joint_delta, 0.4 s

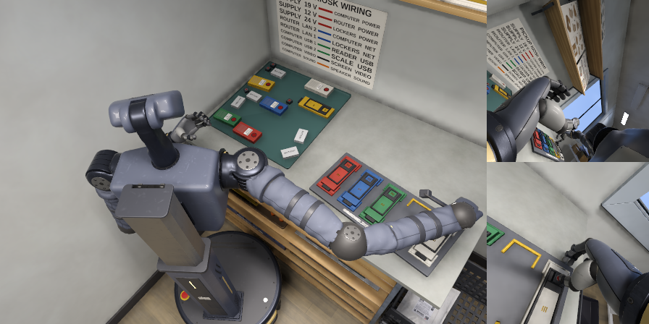R joints 94 132 -101 64 111 -49 -34, 49 -835 59, 0 0 -100, 74 -68 0, 27, tips 15 26 124, 24 68 126, 6 68 126, -10 41 65, -22 40 58. L joints -7 12 -22 137 110 -45 19, 268 -23 281, -52 -77 38, -85 41 -34, 52, tips 15 -14 124, 21 -80 125, 4 -80 125, -12 -81 122, -27 -83 109. Torso joints 619. Base. Camera -494 -379 1154, 57 17 -80, 9 -99 -15

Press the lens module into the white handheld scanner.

R534488464473500510480500t500500500i500500500m500501500r500500501l501499502 L499500500499502499497500t500501500i500500500m500500500r500500500l499499501 B500500500
